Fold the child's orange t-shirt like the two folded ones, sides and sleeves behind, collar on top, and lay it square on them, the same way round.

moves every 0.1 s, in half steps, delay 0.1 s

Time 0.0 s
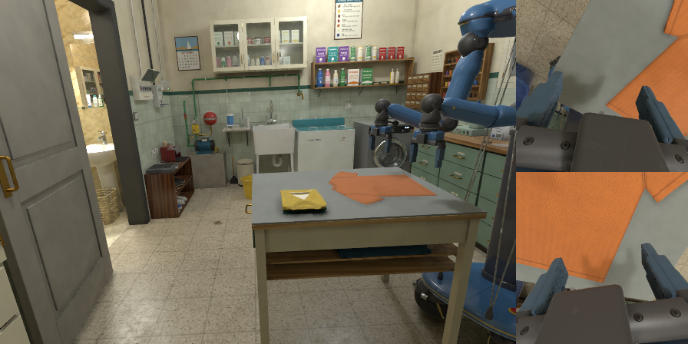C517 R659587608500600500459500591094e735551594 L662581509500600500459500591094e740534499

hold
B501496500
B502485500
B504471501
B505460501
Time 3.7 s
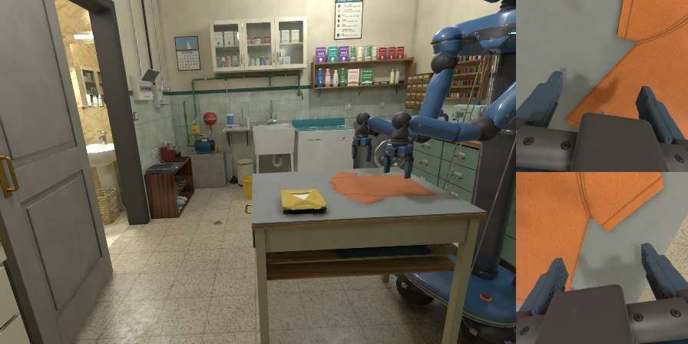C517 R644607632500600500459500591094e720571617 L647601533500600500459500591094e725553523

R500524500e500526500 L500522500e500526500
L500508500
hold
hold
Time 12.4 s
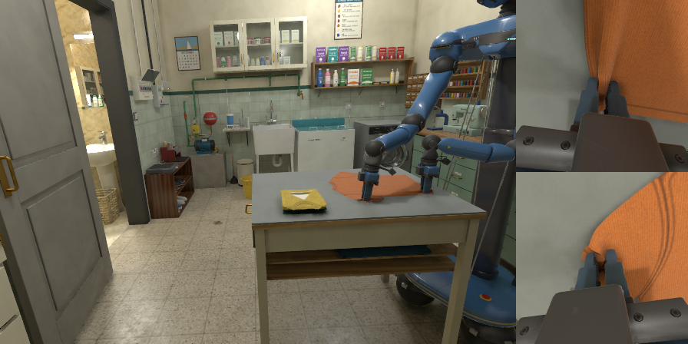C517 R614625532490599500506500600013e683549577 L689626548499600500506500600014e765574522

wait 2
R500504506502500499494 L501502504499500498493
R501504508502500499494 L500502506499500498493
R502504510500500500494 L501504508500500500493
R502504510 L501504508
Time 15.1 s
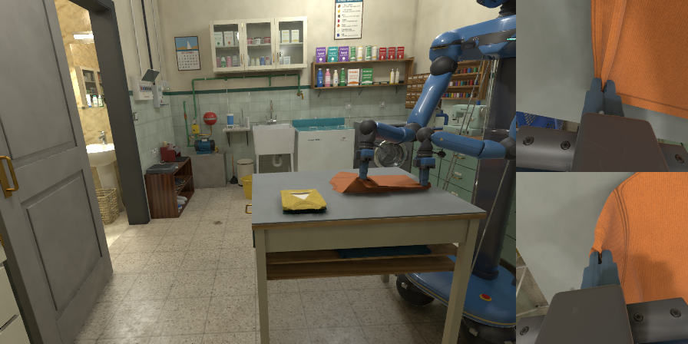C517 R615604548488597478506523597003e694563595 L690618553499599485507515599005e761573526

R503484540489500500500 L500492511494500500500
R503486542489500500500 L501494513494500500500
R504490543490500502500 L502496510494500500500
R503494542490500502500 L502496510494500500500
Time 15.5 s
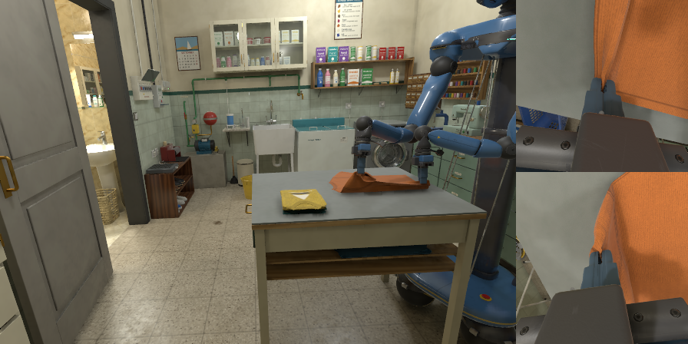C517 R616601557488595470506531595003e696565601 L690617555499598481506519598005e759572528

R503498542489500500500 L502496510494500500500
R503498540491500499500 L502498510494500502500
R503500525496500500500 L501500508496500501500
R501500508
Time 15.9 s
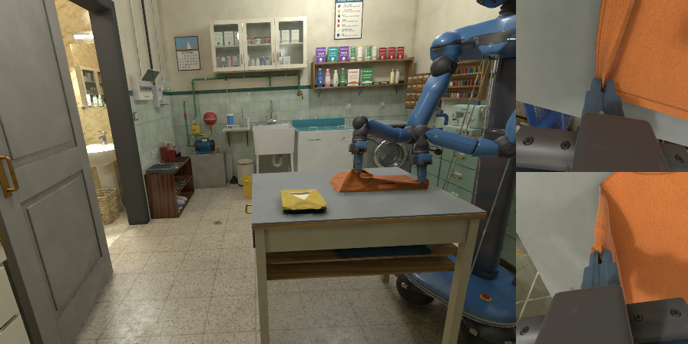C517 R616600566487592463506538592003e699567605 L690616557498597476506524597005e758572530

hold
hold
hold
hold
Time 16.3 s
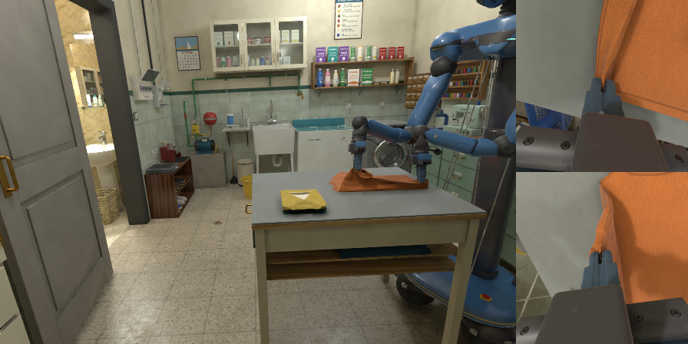C517 R616600566488592463506537593003e699567605 L690616557498597476506524597005e758572530

hold
hold
hold
hold
R503502518494500502500 L501500504502500499500
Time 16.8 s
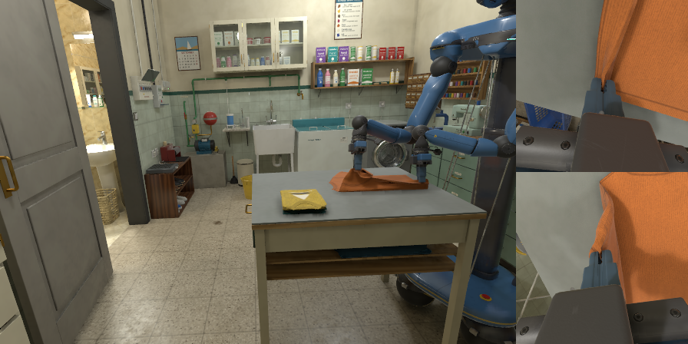C517 R616600566488592463506538593003e699567605 L690616558498597476506524597005e758572530

R503506535490500502500 L501500508504500499500
R503508542489500500500 L501500513504500500500
R503510542489500500500 L501502513504500500500
R505514539490500502500 L502504510504500500500
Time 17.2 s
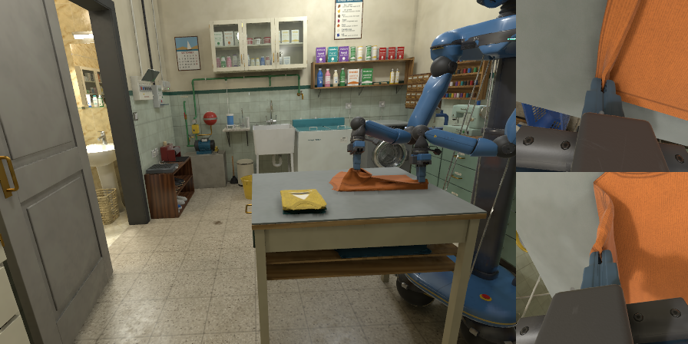C517 R617602573487590457506544590003e701568610 L690617559498598479506521597005e758571530

R503518535490500502500 L501504508504500500500
R502522532489500500500 L501506508504500499500
R503522529491500499500 L501506508506500498500
R503526529492502501500 L500506506506500500500
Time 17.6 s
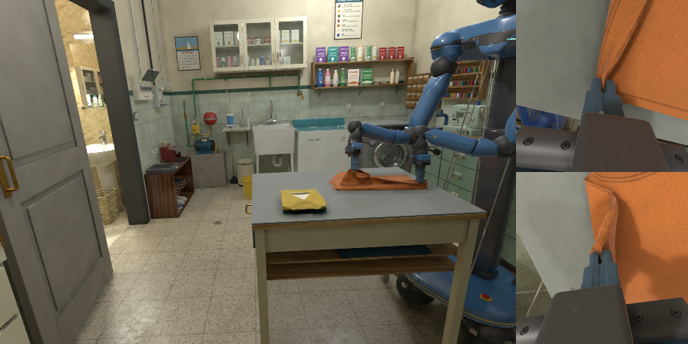C517 R617606581487585450505551586003e704570613 L690618562499598482506518598005e758571530

R502528527490502502500 L502508506504500500500
R504530522490500502500 L502510506504500500500
R503530518490500502500 L500510506504500500500
R501532514489500500500 L500510504504500500500
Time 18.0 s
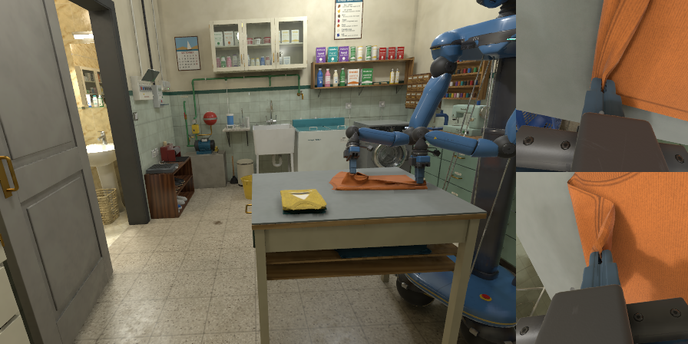C517 R618612586486582444505557582003e706570616 L690620563499599486506514599005e759572530

R500534511489500500500 L501510502504500499500
R499534509490500502500 L501512502504500499500
R500532506492500501500 L501510502504500500500
R501520502 L500506500
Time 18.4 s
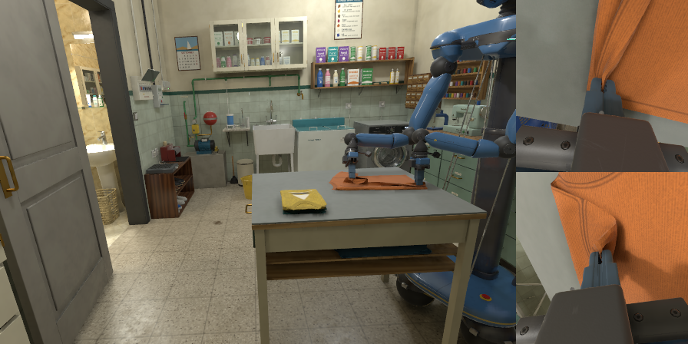C517 R618620588486577438505563577003e706570617 L690622563499599489506512599005e759572529

R500506500498500501500
hold
hold
hold
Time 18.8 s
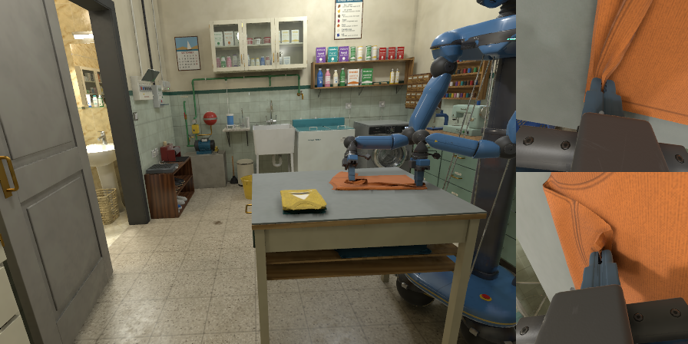C517 R617622589485576437505564576003e705570617 L690623563499599489506511599005e759572529

R501496502500500500537 L500500500500500500540
R501494502 L500498500
R501492502
R501492502
R501496502
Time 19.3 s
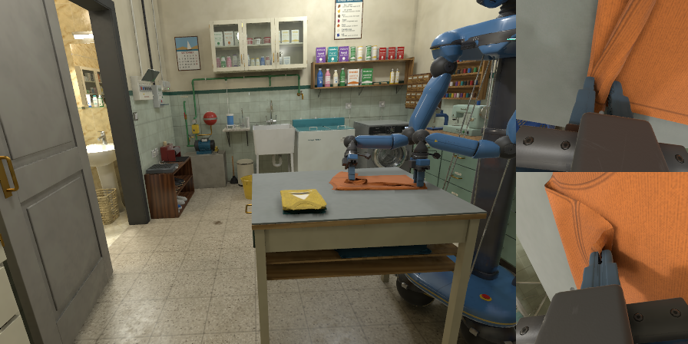C517 R618620589485576437505564577011e706570618 L690623563499599489506511599035e759572529

hold
hold
hold
hold
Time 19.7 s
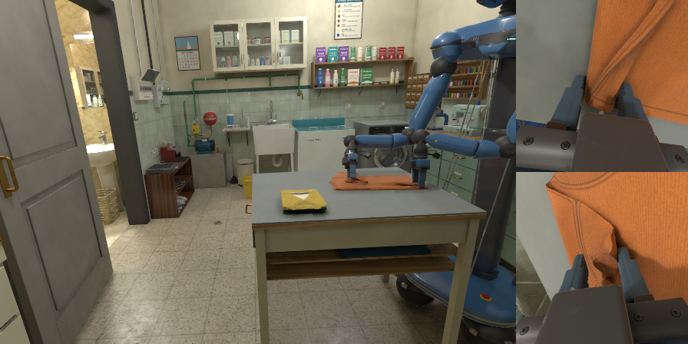C517 R618620589485576437505564576040e706570618 L690623563499599489506511599045e759572529

hold
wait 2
R501496497514500499512 L503500501506500500500
R503496497531500497500 L506500504513500499500
R503502492537500496500 L507502508514500499500
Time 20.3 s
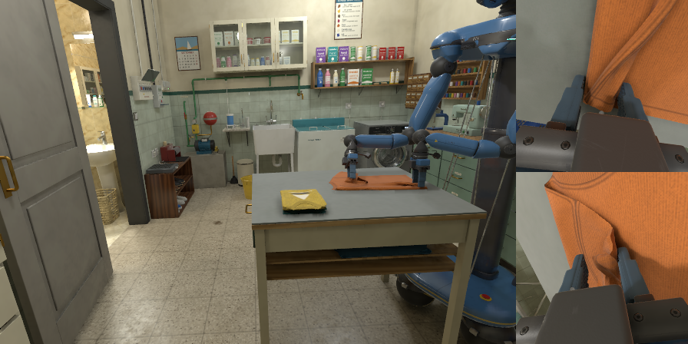C517 R618620589486583446505555583040e706570616 L691623564499600494506506600045e760572528

R505506490538500498500 L506502510514500499500
R504508494536500499500 L505500517513500499500
R504510500535500497500 L504498522510500498500
R505510507537500496500 L504498526510500498500
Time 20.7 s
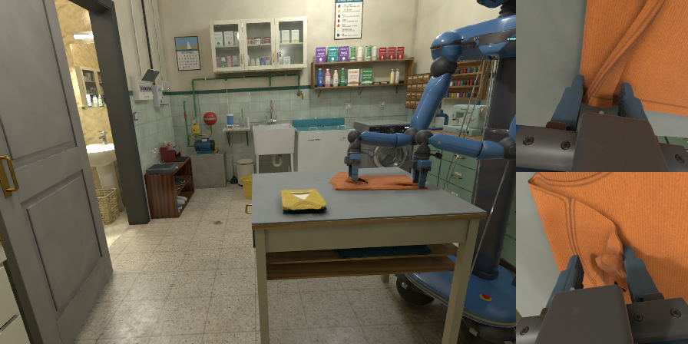C517 R619621587487594468506533594052e706570612 L692623567500600502506498600045e761573527

R505510513535500497500 L502500527513500499500
R504506522533500498500 L502500527511500500500
R504504533532500498500 L504498526510500498500
R503502542521500498500 L502498527510500498500
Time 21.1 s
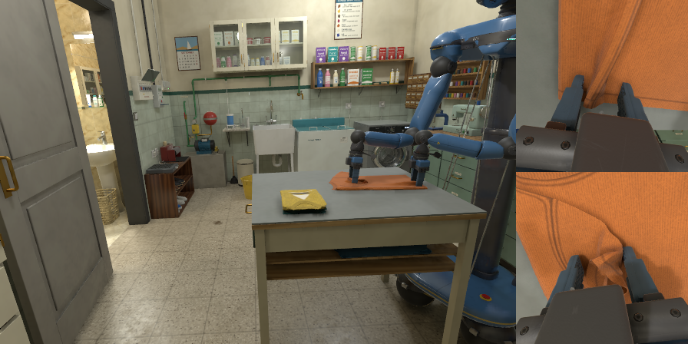C517 R619623591489599493506507600052e705570609 L692623573501599510506490599045e761573527

R504502543510500498500 L502500527509500501500
R504502543 L502500527509500501500
R503500542 L502500527510500498500
R503498542 L502498527510500498500
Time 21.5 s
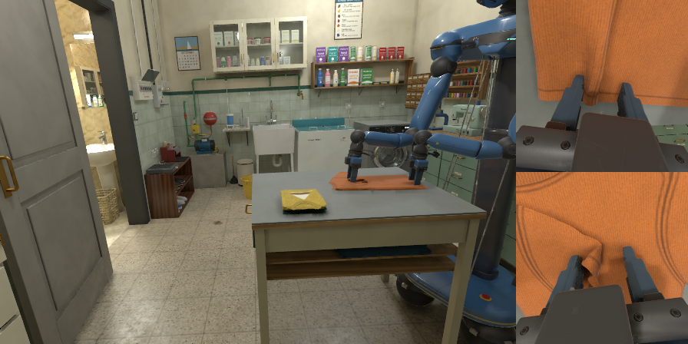C517 R620624601490599501507500600052e706570611 L693623579501598517506483598045e760572528

R503498540 L503498525508500499500
R504498537 L502496523506500500500
R504494537 L502492523506500500500
R503486535 L501484519506500500500
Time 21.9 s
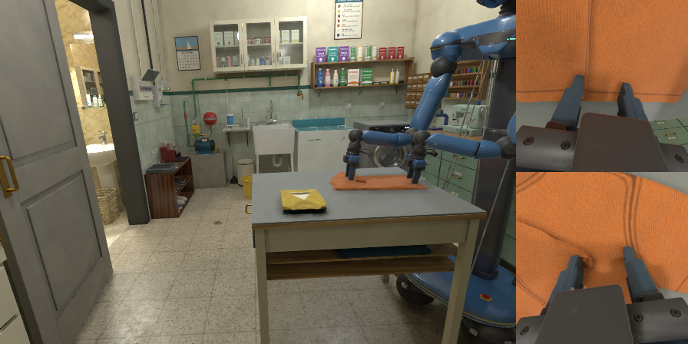C517 R621623609490599501506500600052e707571613 L693622584502597523506477597045e760572529

R503476529 L501474514509500501500
R502460523 L501464508
R502454516 L500462500
R501468508 L500474500
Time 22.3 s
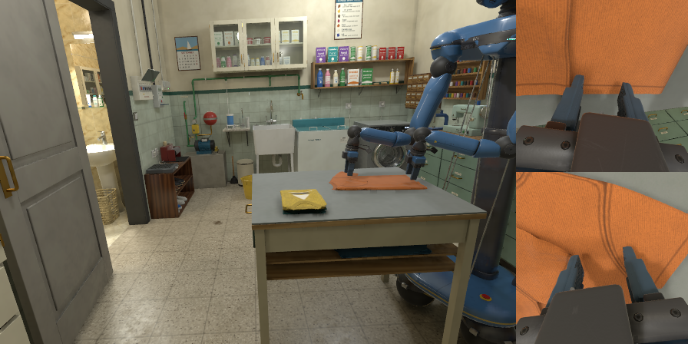C517 R621616615490599501506500600052e706570615 L693616587501596527506472596045e760572529

L500490500
hold
hold
hold
hold
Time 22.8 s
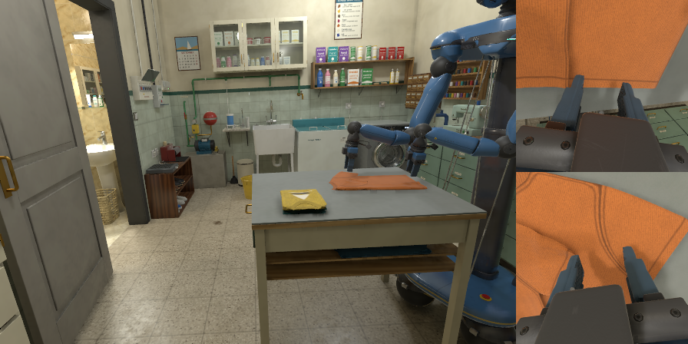C517 R621614616490599501507500600052e706570615 L693614587501596527506473596045e759572529

hold
R499500498 B500499499
R498500494500498500500 L501500497 B500499497
R496500491 L500500494500498500500 B500500496
R496498489500498500500 L499500492 B500501494
R496498484500498500500 L498500490500496500500 B500500493
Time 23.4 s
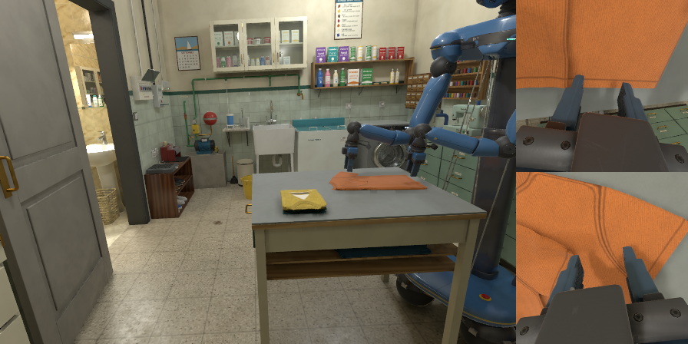C517 R621614616490599501506500600052e706570615 L693614587501596527506473596045e759572529

R495500478500496500500 L500500489500496500500 B500500491
R495500476500494500500 L500500489500496500500 B500500490
R494500474 L499500487500496500500 B500500488
R492500471500496500500 L497500484500494500500 B500500487
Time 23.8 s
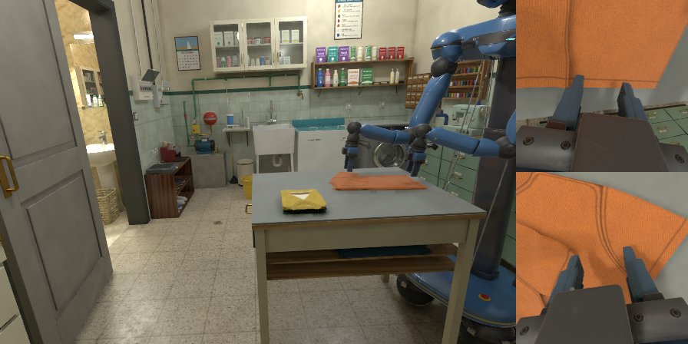C517 R621614616490599501506500600052e706570616 L693614587501596528506472596045e759572528

R492500466500494500500 L496498482500494500500 B500500485
R491498465500492500500 L496498482500494500500 B500500484
R489498463498492501500 L497500479500492500500 B500500483
R490500461498492501500 L498500479500492500500 B500500482
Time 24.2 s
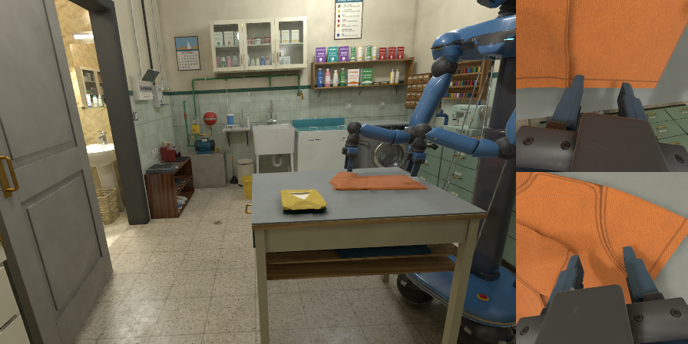C517 R621614616490599501506500600052e706569617 L693614587501596528506472596045e758573527

R490500458500492500500 L497500477500492500500 B500500480
R489500456500492500500 L497500477500492500500 B500500479
R489498454500492500500 L496500475500492500500 B500500479
R487498452500492500500 L497500474500492500500 B500500478
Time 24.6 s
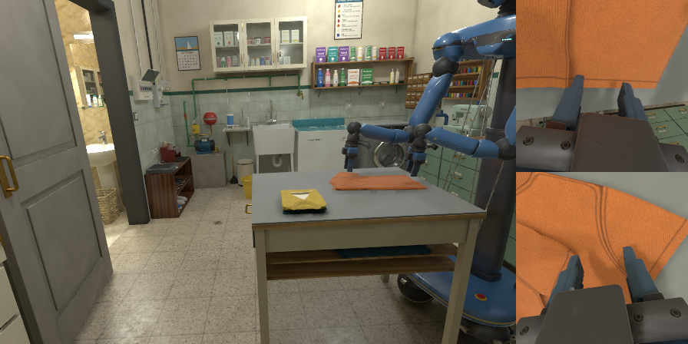C517 R621614616490599501506500600052e706568619 L693614586501596528506472596045e757574526

R487500450500490500500 L497500474500490500500 B500500477
R488500449500490500500 L495500473499490498500 B500500477
R487498449498490501500 L496500472498490501500 B500500477
R486498449498490501500 L499500472498490501500 B500500476
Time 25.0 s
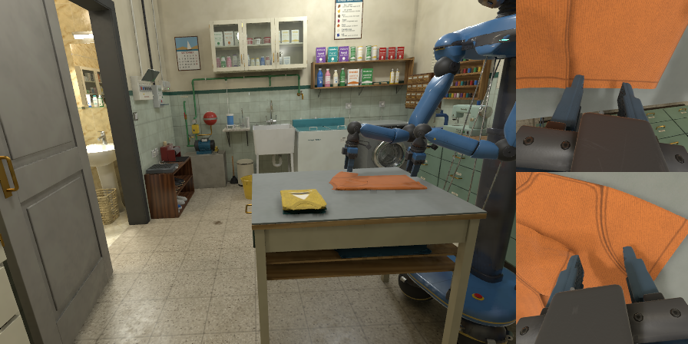C517 R621614616490599501506500600052e706566620 L693614586502596528506472596045e756574525

R488500447500490500500 L498500472500490500500 B500500476
R486500446500490500500 L495498472500492500500 B500500476
R485500446500492500500 L496500471500492500500 B500500476
R486498448500492500500 L497500472500490500500 B500500476
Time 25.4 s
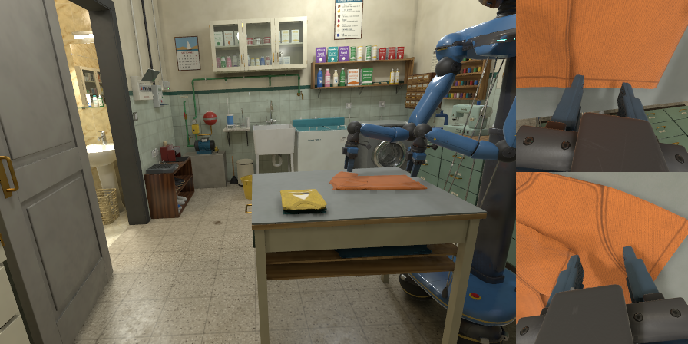C517 R621614616490599501506500600052e706564621 L693614586502596528506472596045e755575524

R487498449500490500500 L496500473500490500500 B500500476
R489500449500490500500 L496500473500490500500 B500500477
R488500449498490501500 L496498474500490500500 B500500477
R486498451499490501500 L497498476500492500500 B500500478
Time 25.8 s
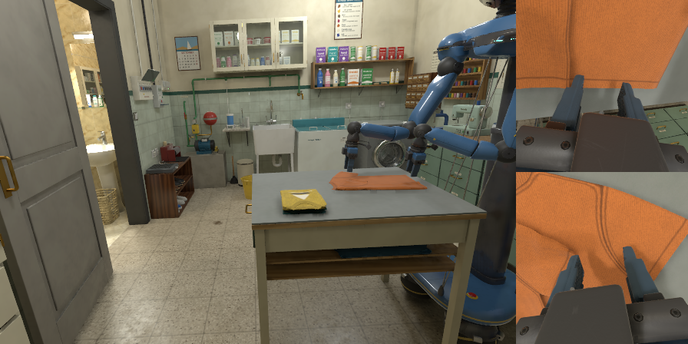C517 R621614615490599501506500600052e706562622 L693614586501596528506472596045e754575523

R488500454500492500500 L498500474500492500500 B500500478
R488498456500492500500 L496500476500492500500 B500500479
R489498457500492500500 L497500477500492500500 B500500480
R490500459500492500500 L497500477497492500500 B500500482
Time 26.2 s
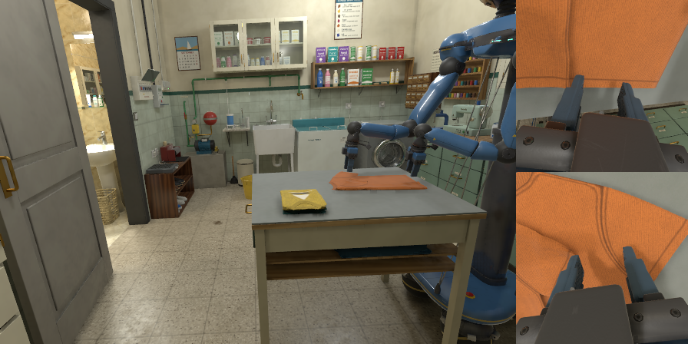C517 R621614616490599501506500600052e706560623 L693614587502596528506472596045e753575522

R491500461500494500500 L498500479499492501500 B500500483
R492500465500494500500 L498500482500494500500 B500500484
R491498468499494501500 L498500482500494500500 B500500485
R492498469499494501500 L498500485500494500500 B500500486
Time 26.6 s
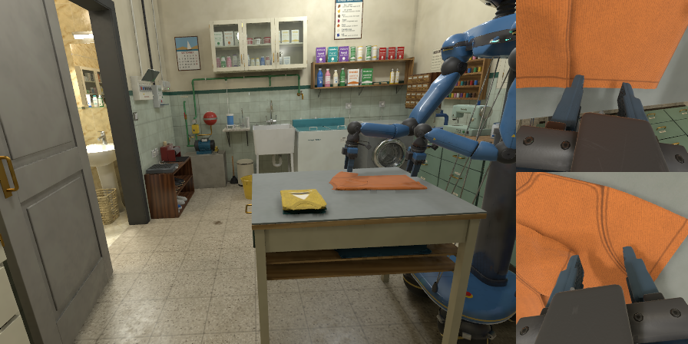C517 R621614616490599501506500600052e707558623 L693614586502596527506472596045e753575521

R492498472500494500500 L499500486500496500500 B500500487
R494500476 L499498489500496500500 B500500489
R495500481500496500500 L498498490500496500500 B500500490
R495500483 L498500490500496500500 B500500492
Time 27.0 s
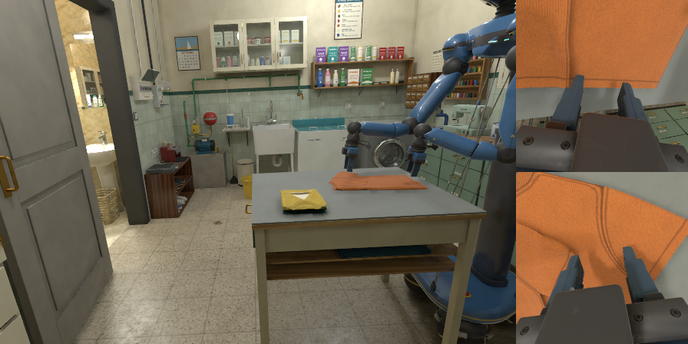C517 R621614616490599501506500600052e707557623 L693614586501596528506472596045e752575521

R497498488500498500500 L499500492 B500500494
R497498490500498500500 L501500496 B500500496
R498500493 L501500496 B500500497
L500500497500498500500
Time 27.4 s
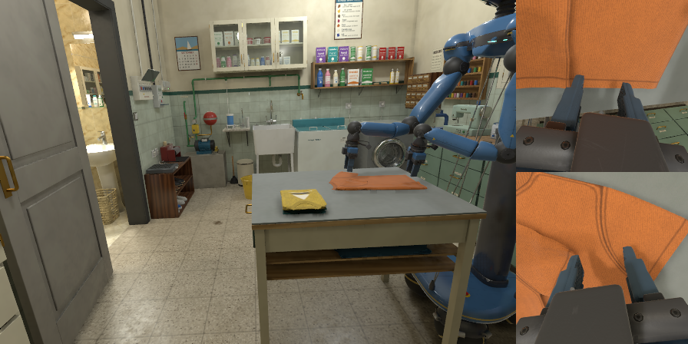C517 R621614616490599501506500600052e707556624 L693614586502596528506472596045e752575521

hold
L500500500500500500500
hold
hold
R516500499500500500488 L482500496497498500495
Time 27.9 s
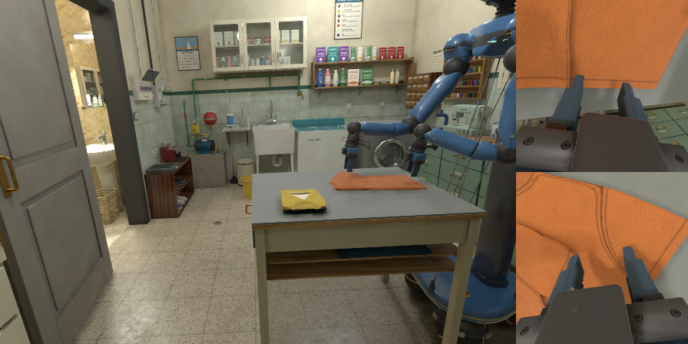C517 R621614616490599501506500600052e707556624 L693614586502596528506472596045e752575521

R531500499 L466500491497494500500
R540502498500500497500 L456500488496492502500
R542502498 L449500488494492501500
R550504498 L441500487494492501500
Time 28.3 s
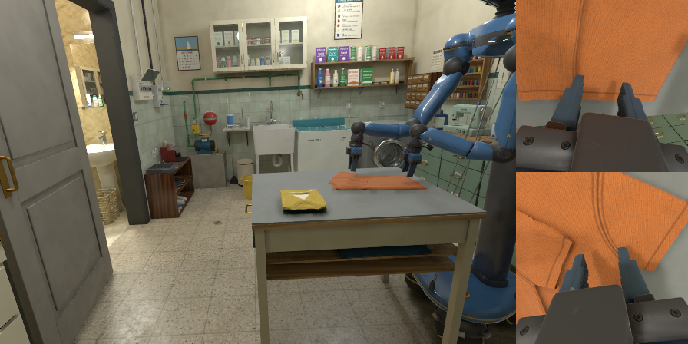C517 R630614615490600501506500600040e714561624 L682614584500597524500476597040e747575524

R555504497500500497500 L437500486493490502500
R558504497 L434500484493490502500
R561504497500500497500 L429500483493490502500
R564504496501500496500 L425500482492488504500
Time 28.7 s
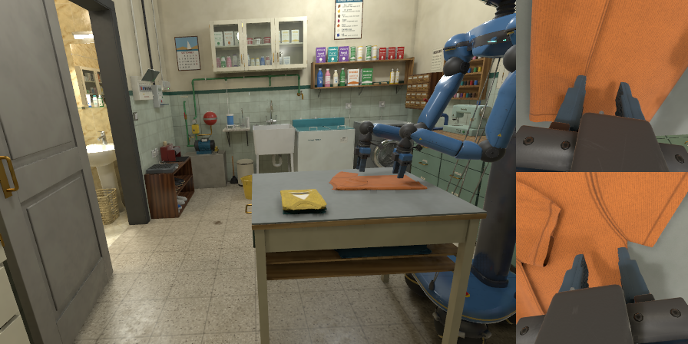C517 R641615615492600501506500600040e725567625 L669614580497598520494480598040e738574529

R564504496 L425500482490488503500
R566504496500500497500 L424500481492488501500
R568504497498500496500 L421500481493488502500
R568504497 L421500481492488504500
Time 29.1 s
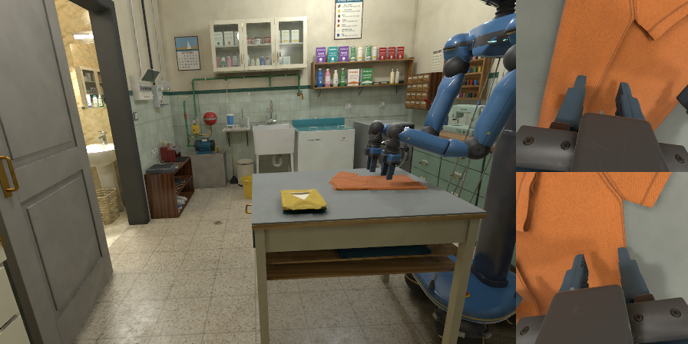C517 R656616614494600500506500600040e737572626 L652615576495599514485486598040e726571534

R568504497500500497500 L421500481490488503500
R568504497501500496500 L422500483492488501500
R566504496 L422500483493488502500
R564504496500500497500 L425500482492488504500
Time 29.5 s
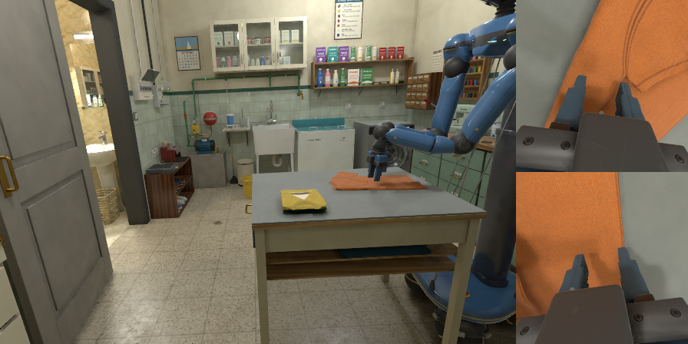C517 R671617614496600501506500600040e750575627 L635615572493600507476492597040e712565538

R562504498498500496500 L429500483493490502500
R558504497 L434498484493490502500
R555504497500500497500 L437498484493490502500
R551502497 L443500486493490502500
